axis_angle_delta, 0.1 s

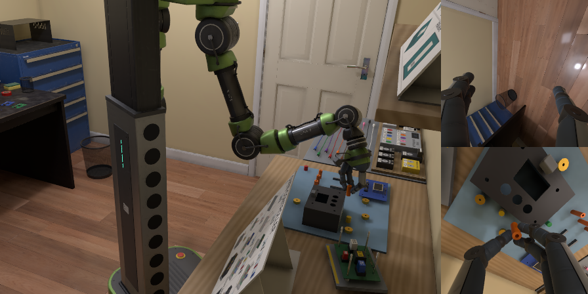R 328 -642 971, 8 7 -99, 23 97 8, 1, tips 0 -9 145, 12 13 147, -12 4 145. L 217 647 767, 54 41 -74, -62 -40 -67, 126, tips 0 75 145, 12 -74 147, -12 -74 147. Base. Camera -723 -1295 1620, 56 72 -41, 80 -60 3

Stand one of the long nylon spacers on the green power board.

right position: -4.0 -5.4 0.8; rotation: 0.96 0.29 0.00 0.5; gripper: 0.0; thumb: 0.0 0.5 -0.2; index: 0.0 -0.8 -0.3; middle: 0.0 0.1 0.1
left position: 0.0 0.0 0.0
base: 0.0 0.0 0.0
